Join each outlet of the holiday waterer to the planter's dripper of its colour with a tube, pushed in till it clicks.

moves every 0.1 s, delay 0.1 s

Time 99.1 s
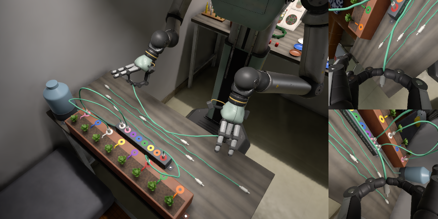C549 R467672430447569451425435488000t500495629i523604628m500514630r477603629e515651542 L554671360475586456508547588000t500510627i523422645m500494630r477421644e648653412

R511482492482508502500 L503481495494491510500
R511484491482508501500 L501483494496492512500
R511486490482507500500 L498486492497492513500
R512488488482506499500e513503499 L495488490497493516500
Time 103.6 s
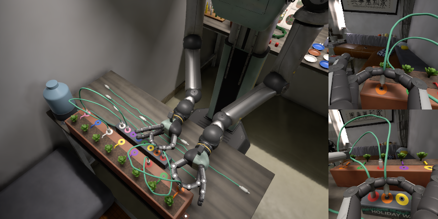C549 R496692361448505415414500552000t500495628i523604628m500514630r477603629e537657492 L516681320443506418418501557000t500510628i523417643m500493631r477417642e617657420

R498505499 L499505499t500487492i500498499m500523483
R499505498 L498504499
R499504499 L499504500t500486491m500524481
R500504502 L501504501i500501501r500501500
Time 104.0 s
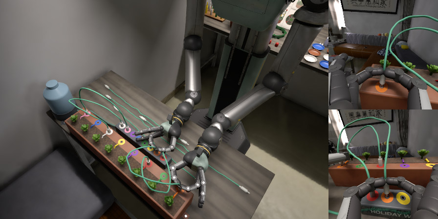C549 R495694361448504414414501552000t500496628i523604628m500514630r477603629e537656491 L515683320443506418418501557000t500510628i523415641m500494631r477415642e616657420

R502505506 L503503502t500485490m500525480
R502504507 L504503503e505501498
R502503505 Lt500484489i500502501m500526478r500501501
hold
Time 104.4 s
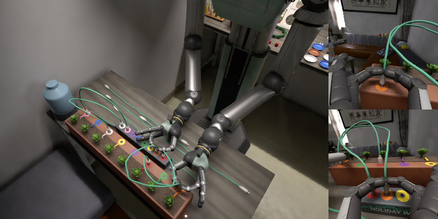C549 R495695362448504414414501552001t500495629i523604628m500514630r477603629e537657492 L516684320443505418418501557000t500510628i523416642m500494631r477416642e617657419

L502503501t500483488i500502501m500527477r500502501
hold
Li500502501m500528475r500502501
Lt500482487i500502501m500529475r500502501
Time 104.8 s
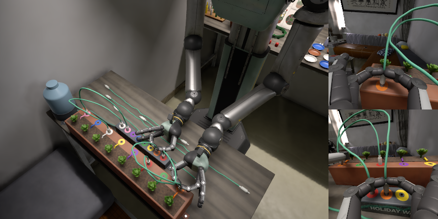C549 R496695362448504414414500552001t500495629i523604628m500514630r477603629e537657492 L516684320443505418418501557000t500510628i523417643m500494631r477418643e617657419

hold
R501505503502500499500 L503506502503500498500t500481486i500502501m500530473r500502501
R502511505506500496500 L505511504507500495500
R503515506508500495500 L507516505508500494500t500480485i500503501m500531471r500502501
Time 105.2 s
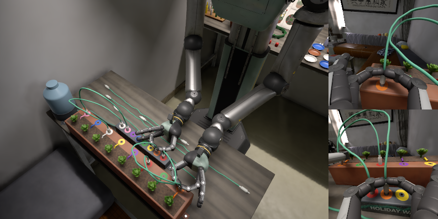C549 R496695362448506415414500552001t500495629i523604628m500514630r477603629e537657493 L516684320443508418418500557000t500510628i523419644m500494631r477420644e618657420

R502520507508499496500r500501499 L506521504507500494500
R501522506507499497500 L505522503506500494500
R500519505505500498500 L505519503
hold
